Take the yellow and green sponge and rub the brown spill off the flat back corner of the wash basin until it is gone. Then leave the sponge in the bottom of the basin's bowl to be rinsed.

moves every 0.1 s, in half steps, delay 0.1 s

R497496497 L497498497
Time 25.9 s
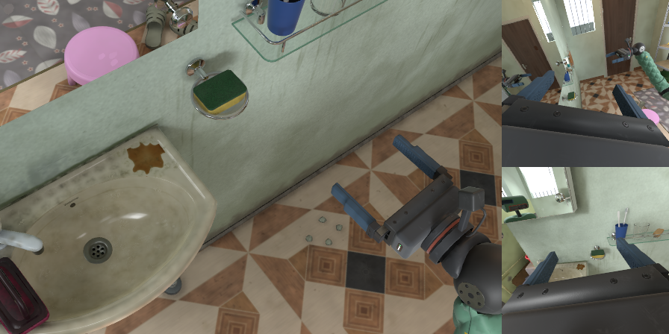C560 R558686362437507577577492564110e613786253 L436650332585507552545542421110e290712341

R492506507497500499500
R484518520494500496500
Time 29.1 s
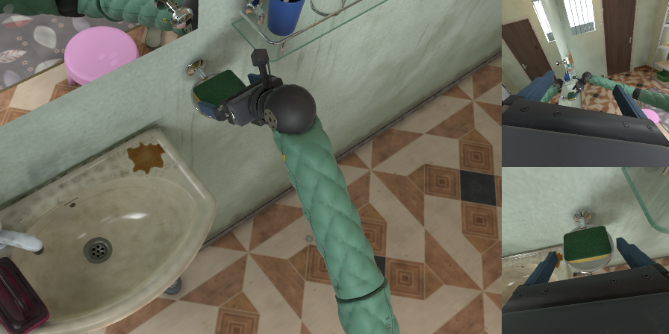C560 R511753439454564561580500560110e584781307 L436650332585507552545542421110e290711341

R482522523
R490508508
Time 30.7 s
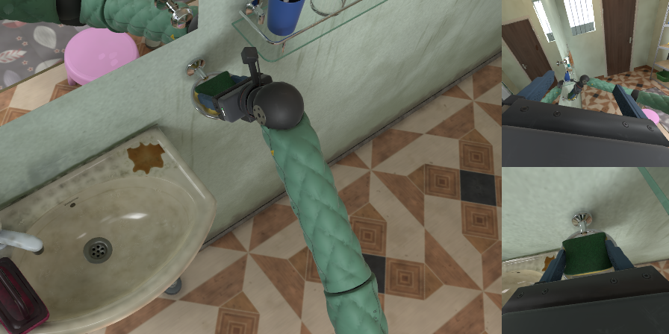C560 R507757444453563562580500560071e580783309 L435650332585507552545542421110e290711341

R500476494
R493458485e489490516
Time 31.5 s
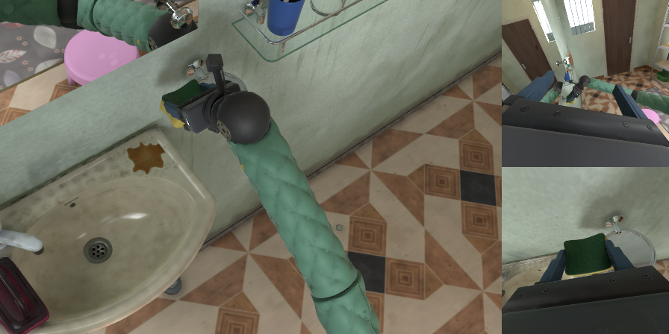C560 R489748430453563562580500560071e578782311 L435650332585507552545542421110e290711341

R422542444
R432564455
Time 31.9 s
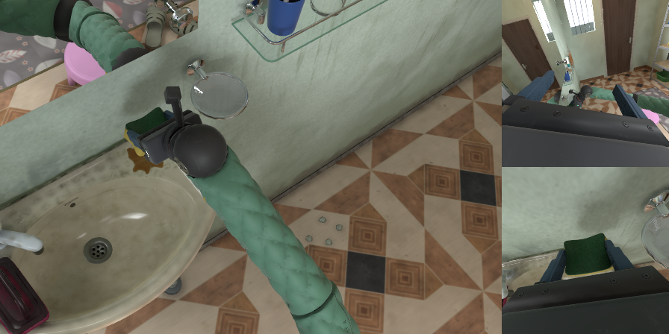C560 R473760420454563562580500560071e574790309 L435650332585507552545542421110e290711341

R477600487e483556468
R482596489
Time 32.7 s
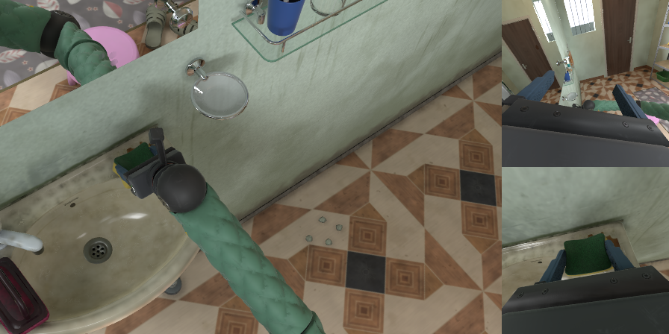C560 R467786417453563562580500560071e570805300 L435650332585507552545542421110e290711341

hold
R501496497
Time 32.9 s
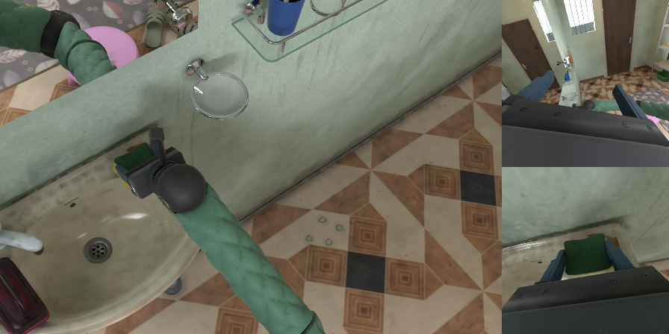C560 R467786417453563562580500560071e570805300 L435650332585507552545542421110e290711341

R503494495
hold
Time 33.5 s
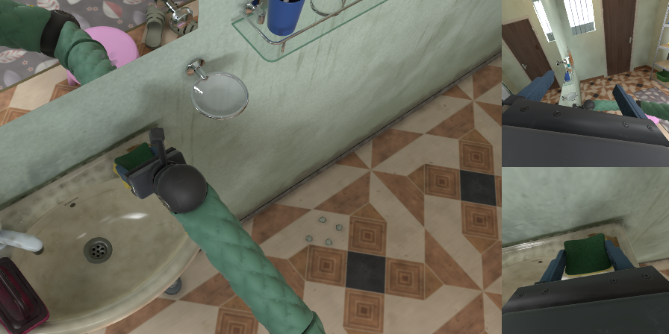C560 R467785417453563562580500560071e570805300 L435650332585507552545542421110e290711341

R506528500
R509524503
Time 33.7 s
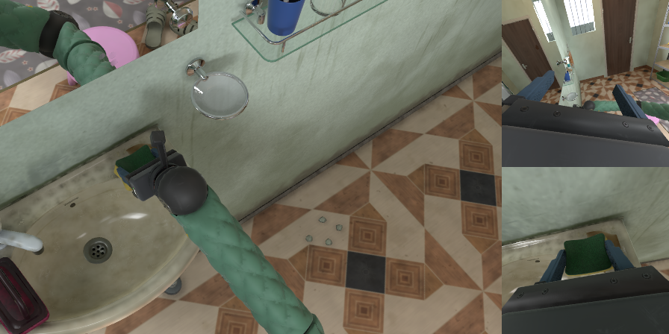C560 R467789417453563562580500560071e570806299 L435650332585507552545542421110e290711341

R523516513
R536506526
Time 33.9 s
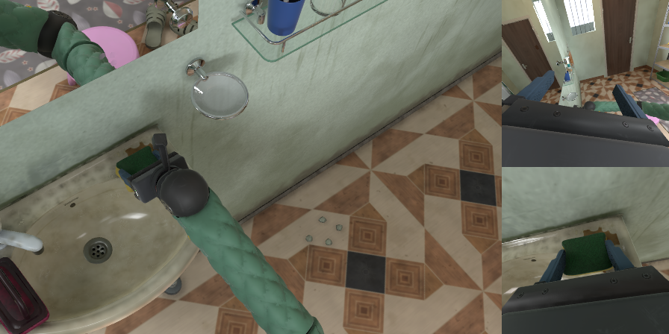C560 R468791418453563562580500560071e571807297 L435650332585507552545542421110e290711341

R546502531
R539500529
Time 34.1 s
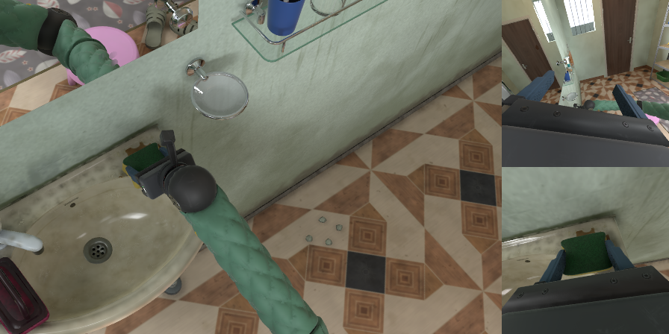C560 R473791421453563562580500560071e572806297 L435650332585507552545542421110e290711341

R500500513
R459500497 L501496496
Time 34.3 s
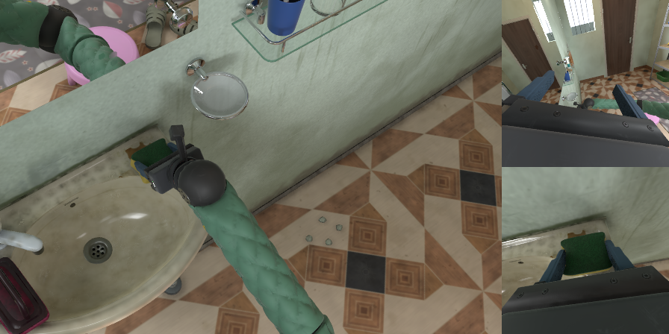C560 R476791424453563562580500560071e573805297 L435650332585507552545542421110e290712341

R436498485
R436498485
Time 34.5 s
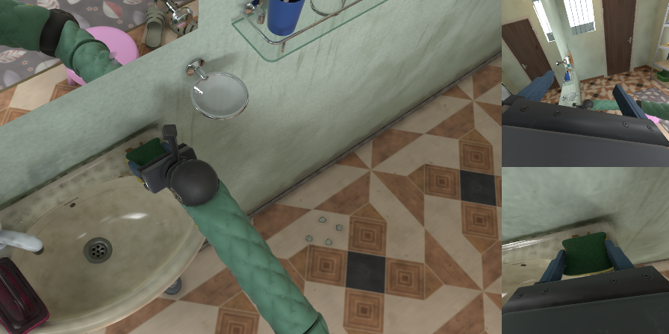C560 R470791423453563562580500560071e571805299 L435650332585507552545542421110e290712341

R473500507
R512502530
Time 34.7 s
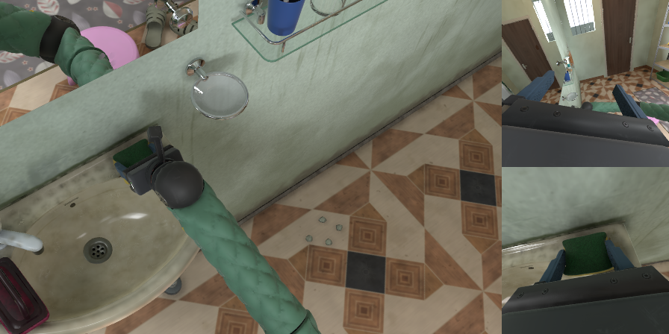C560 R464791422453563562580500560071e567806301 L435650332585507552545542421110e290711341

R535502541
R536500539498500501500 L508498497
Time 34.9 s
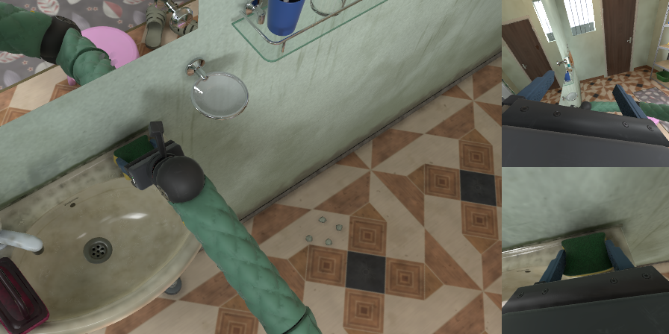C560 R467792426453563562580500560071e567806302 L435650332585507552545542421110e290711341

R519492513488500502500
R499486485476500504500
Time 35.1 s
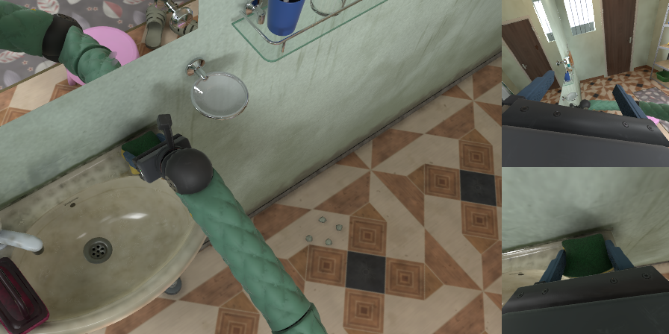C560 R470792429453564561580502560071e567804303 L435650332585507552545542421110e290711341

R491492480476500504500 L499496496
R491502486480500503500
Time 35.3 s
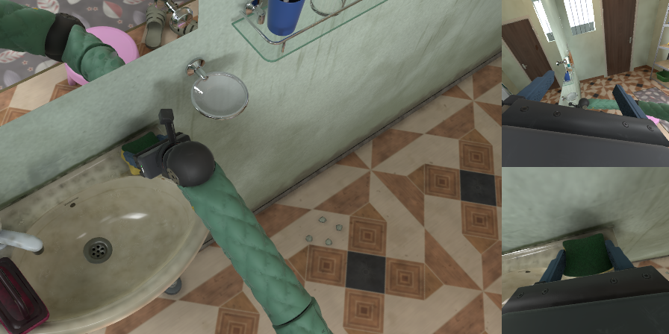C560 R469791427452569554579509560071e567802305 L435650332585507552545542421110e290711341

R485506494488498502500
R479504501
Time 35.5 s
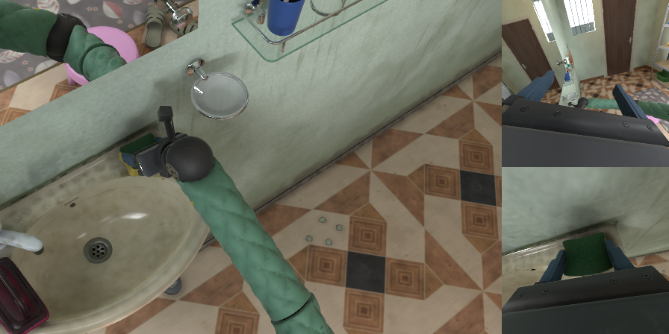C560 R468791426451572550579513559071e566801307 L435650332585507552545542421110e290711341

R474502498
R470500493 L503498497
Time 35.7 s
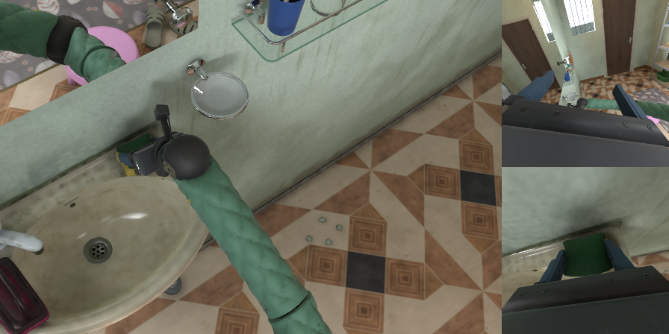C560 R466791427451572549579513560071e565801308 L435650332585507552545542421110e290711341

R468500485502500499500
R475502483504500501500
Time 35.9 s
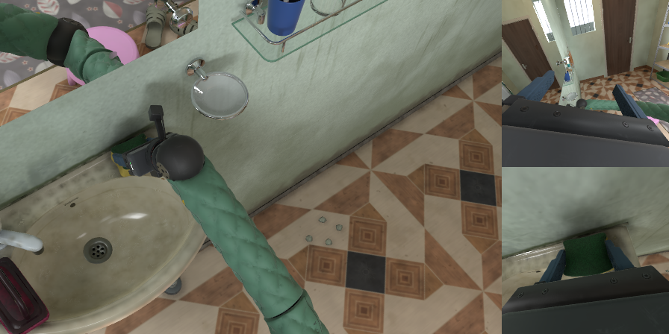C560 R463791426451572549579513560071e563801309 L435650332585507552545542421110e290711341

R510502492510500499500
R547500508518500496500
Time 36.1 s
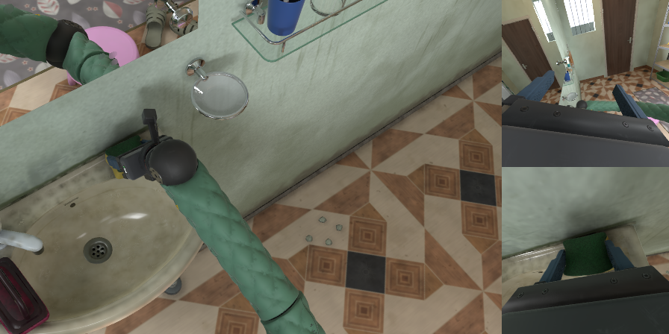C560 R461791424451571551579512560071e563802308 L435650332585507552545542421110e290711341

R569500517522500497500
R566500514520502497500
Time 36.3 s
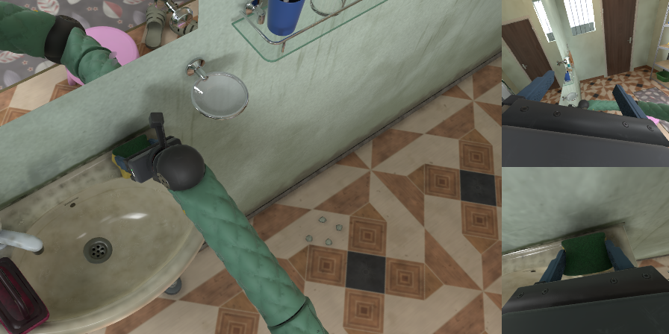C560 R467791426452568556580506560071e566803306 L435650332585507552545542421110e290711341

R534500489514502497500
R494498462
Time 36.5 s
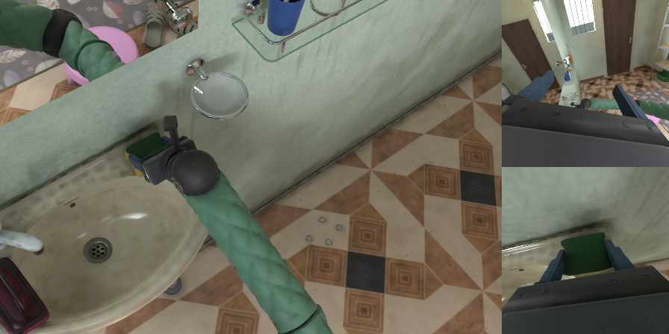C560 R473791427453564561580501560071e570803302 L435650332585507552545542421110e290711341

R474498447
R475500449
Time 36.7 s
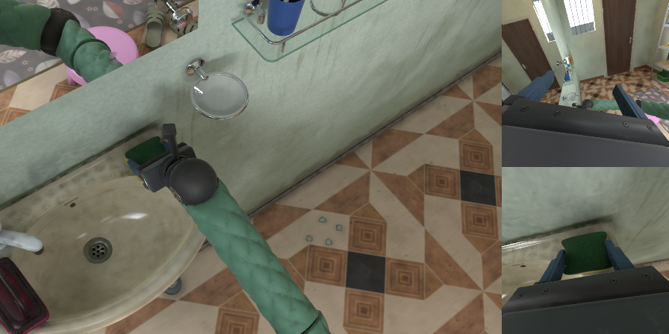C560 R471791423454563562580500560071e571804299 L435650332585507552545542421110e290711341

R503500476
R534498508
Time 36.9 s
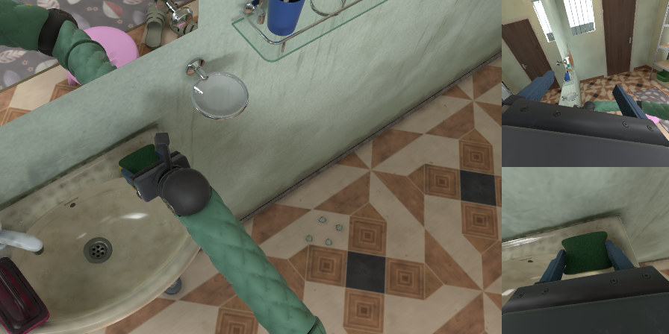C560 R469792418454563562580500560071e571806297 L435650332585507552545542421110e290711341

R550498523
R546500525
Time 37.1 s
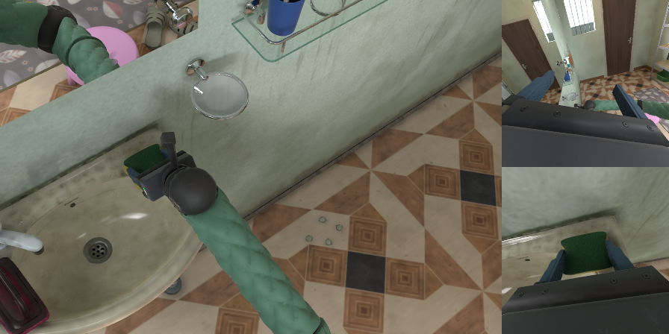C560 R473791420454563562580500560071e573805296 L435650332585507552545542421110e290711341

R516500503
R480498479
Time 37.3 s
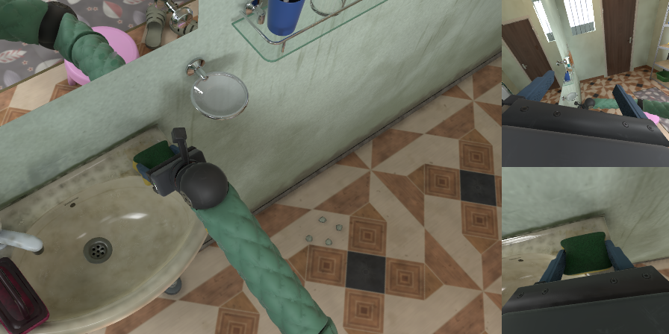C560 R477791422453563562580500560071e575804296 L435650332585507552545542421110e290711341

R463498464
R460498463
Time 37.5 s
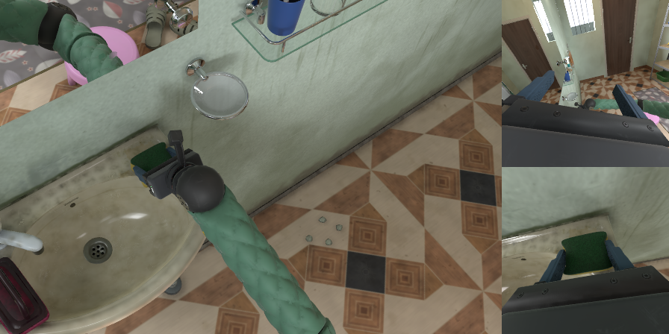C560 R474791419453563562580500560071e575804296 L435650332585507552545542421110e290712341

R473498475
hold
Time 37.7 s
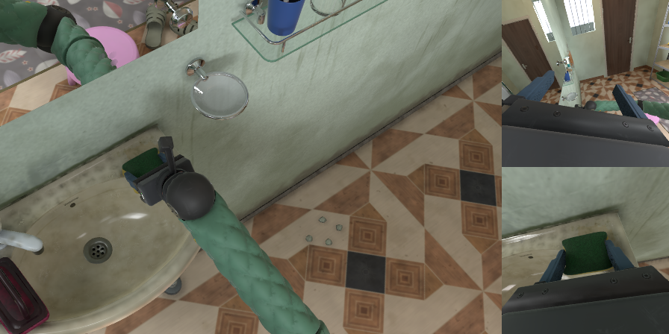C560 R470791416454563562580500560071e574806295 L435650332585507552545542421110e290711341

hold
hold
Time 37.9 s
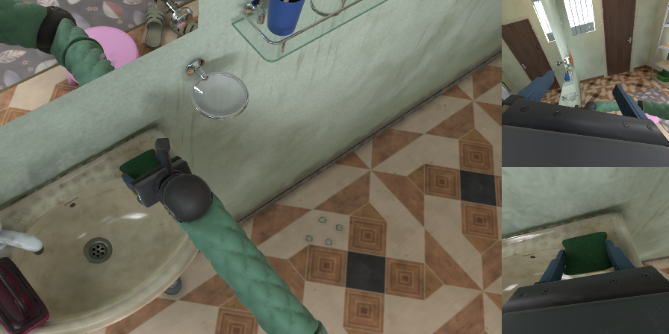C560 R470791416454563562580500560071e573806296 L435650332585507552545542421110e290711341

R495484485
R485468469497500499500
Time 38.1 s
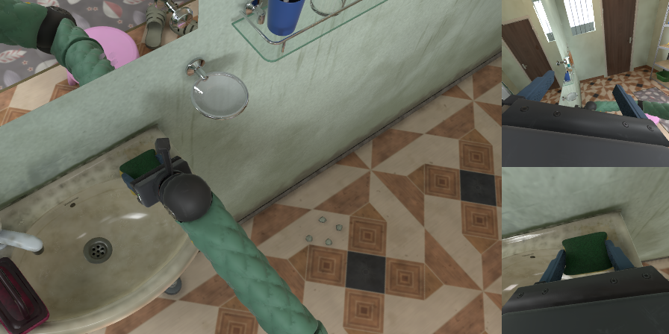C560 R470791415454563562580500560071e573806296 L435650332585507552545542421110e290711341

R471462444492500494500e487494517
R458470425485500488500
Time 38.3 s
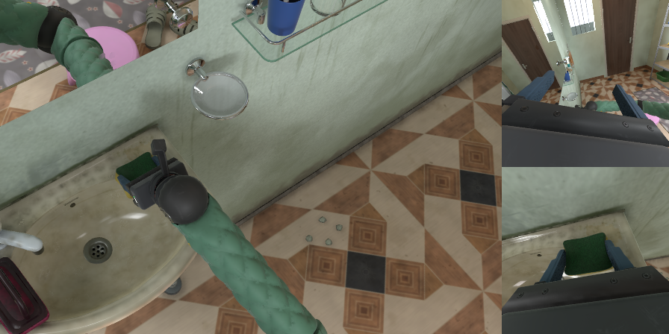C560 R468788412454565561580500560071e573806296 L435650332585507552545542421110e290711341

R448490412477500482500
R447516410472500480500
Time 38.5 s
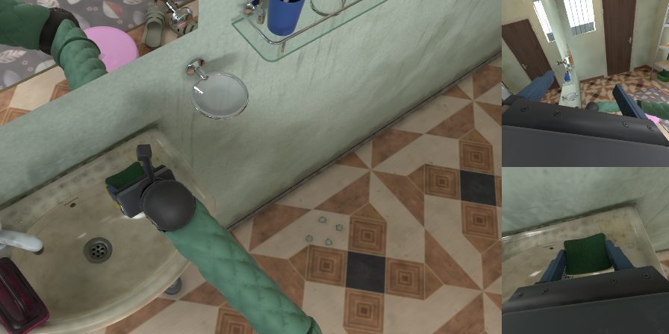C560 R462785403458570557580500560071e571805298 L435650332585507552545542421110e290711341

R454544418472498480500
R462568428475498481500
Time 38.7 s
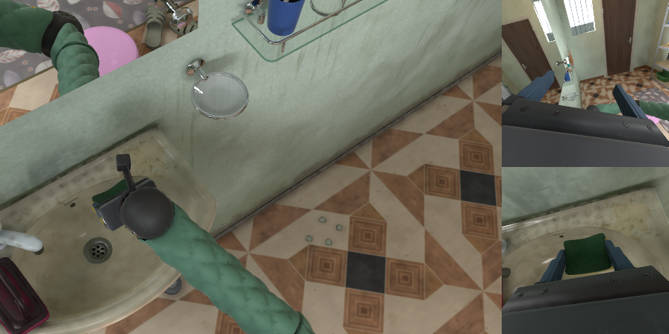C560 R457788394463579549580500560071e569804302 L435650332585507552545542421110e290711341

R472592448480500485500
R482602466486500490500
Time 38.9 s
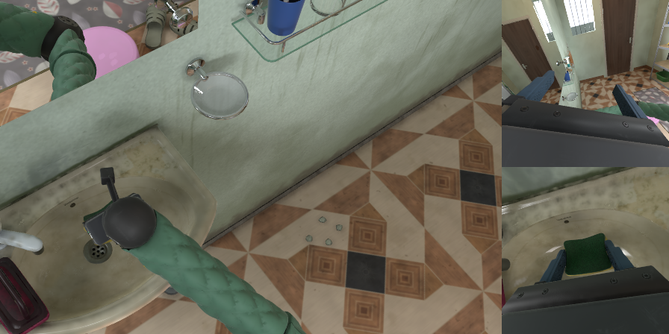C560 R453797387468585542580500560071e566804303 L435650332585507552545542421110e290711341

R491596478489500493500
R495582485492500494500
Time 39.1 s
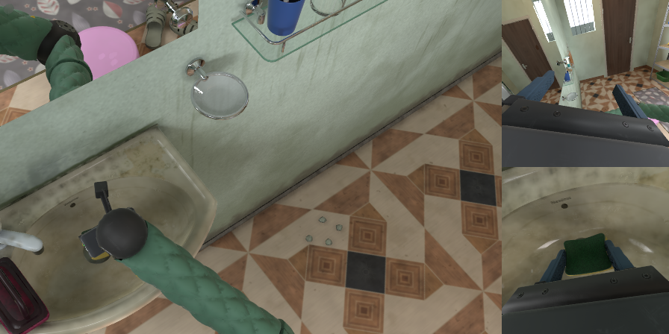C560 R451808384471588538580500560071e565808301 L435650332585507552545542421110e290711341

R497562491
R498542494
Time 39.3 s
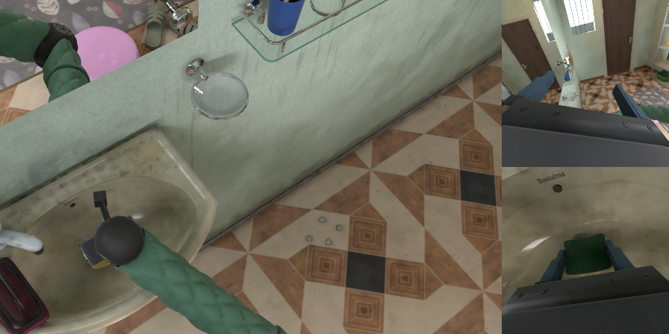C560 R451816383473589536580500560071e564810299 L435650332585507552545542421110e290711341

R501522496
hold
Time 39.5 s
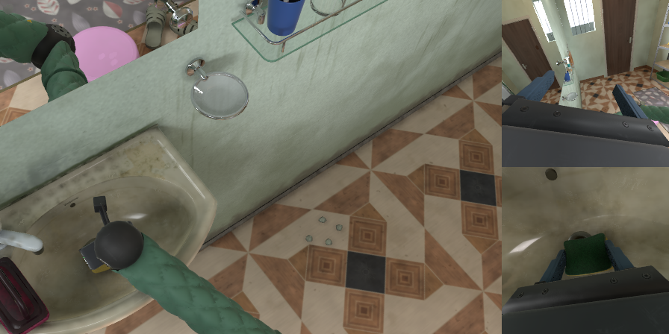C560 R450820383473589536580500560071e564812297 L435650332585507552545542421110e290711341

hold
hold
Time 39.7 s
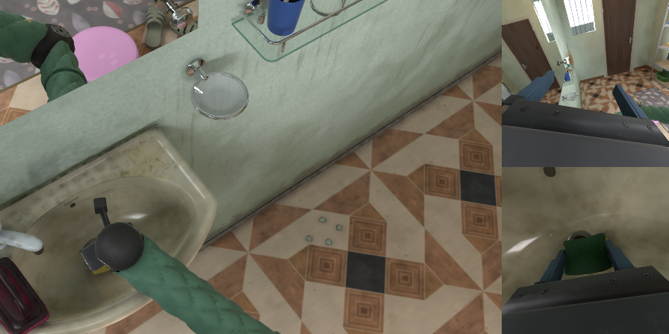C560 R450821383473589536580500560071e564812297 L435650332585507552545542421110e290711341

R501498497500500500533
hold
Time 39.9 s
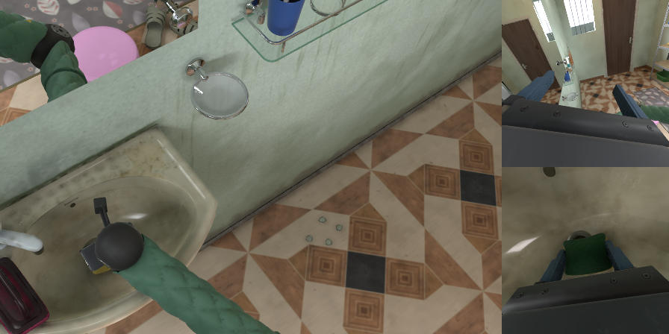C560 R450821383473589536580500560071e564812297 L435650332585507552545542421110e290711341

hold
hold
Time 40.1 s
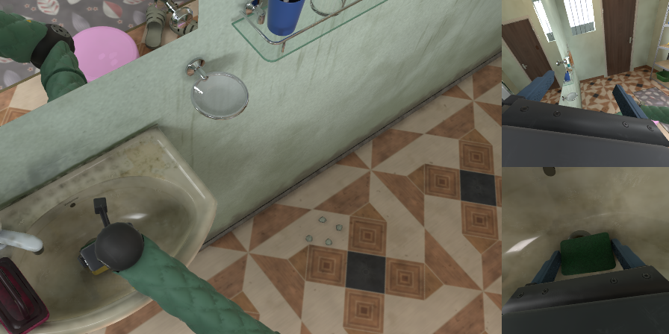C560 R450821383473589536580500560102e564812297 L435650332585507552545542421110e290711341

hold
hold
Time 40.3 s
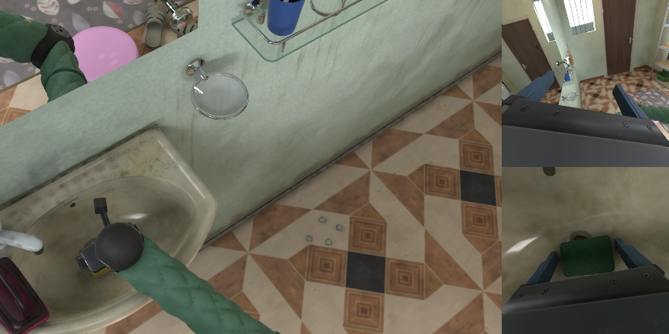C560 R450821383473589536580500560104e564812297 L435650332585507552545542421110e290711341

R501486497
R503466497
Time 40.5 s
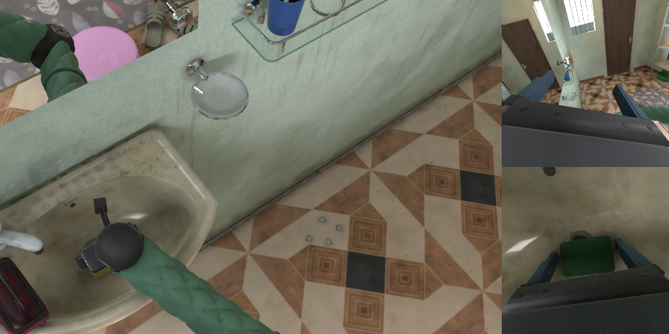C560 R450821383473589536580500560104e564812297 L435650332585507552545542421110e290711341

R507438496501500502505e497488518
R512414492503500501500
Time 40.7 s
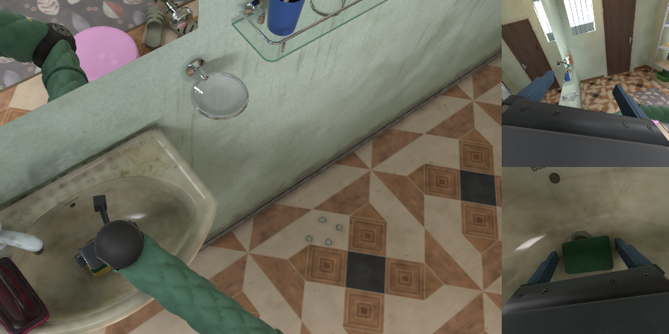C560 R451816383473589536580500560104e564811298 L435650332585507552545542421110e290711341

R517398488506500504500
R523388486511500509500
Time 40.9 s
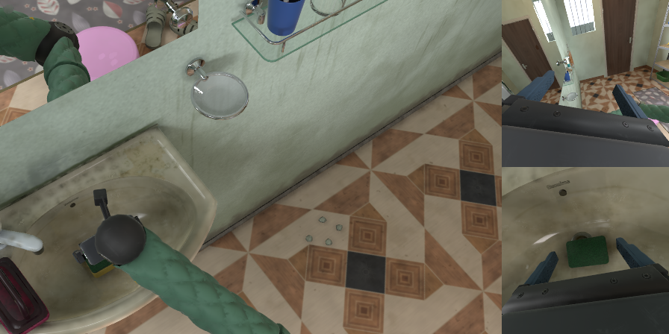C560 R452807382472589537580500560109e565809300 L435650332585507552545542421110e290711341

R530388482517500513500
R534390480522500516500
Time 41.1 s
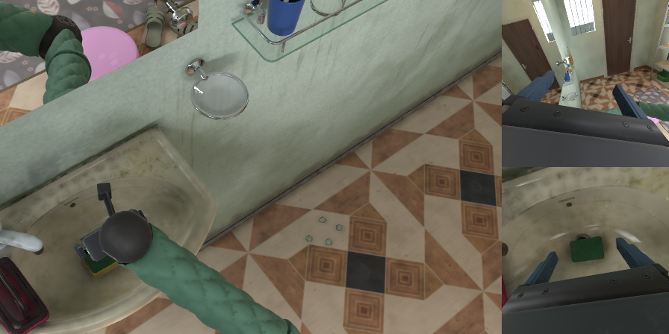C560 R454795380469586541580500560109e567806301 L435650332585507552545542421110e290711341

R535390480523500518500
R534394482523500518500e532488481
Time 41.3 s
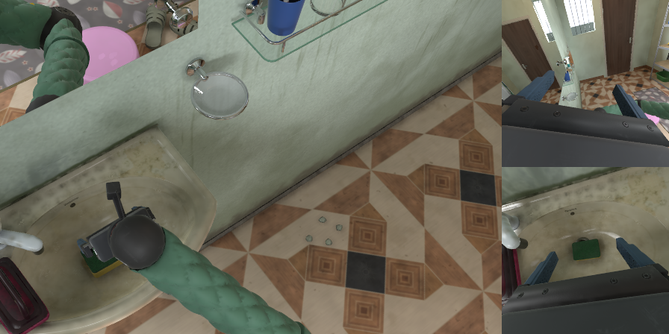C560 R458783378464580549580500560109e572804300 L435650332585507552545542421110e290711341

R528410484520500515500e524492484
R521432487514500510500
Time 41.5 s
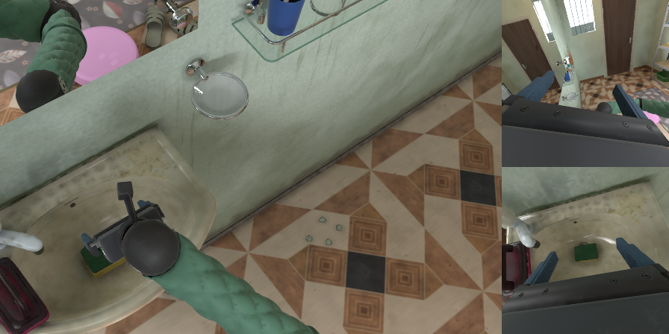C560 R462773376459573555580500560109e575802298 L435650332585507552545542421110e290711341

R514454491509500508500
R507480496
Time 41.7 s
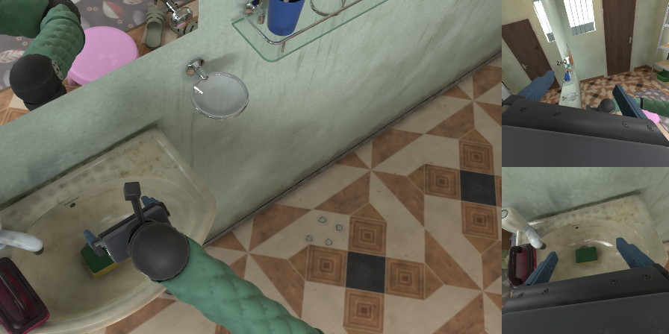C560 R463766375457569558580500560109e578801297 L435650332585507552545542421110e290712341

hold
hold
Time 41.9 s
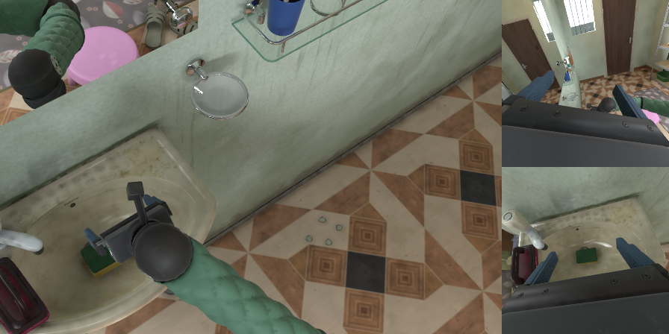C560 R464765375456569558580500560109e578800296 L435650332585507552545542421110e290712341

R501498497
hold
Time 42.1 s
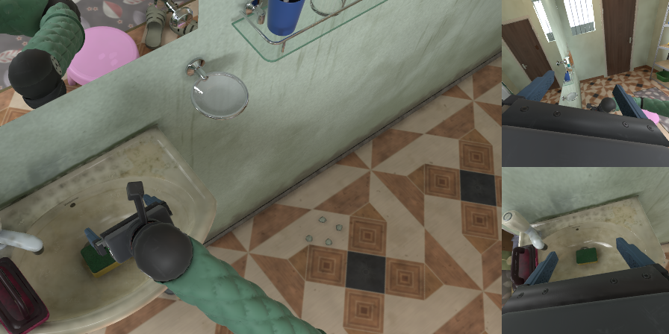C560 R464765375456569558580500560109e578800296 L435650332585507552545542421110e290712341

hold
R501498497
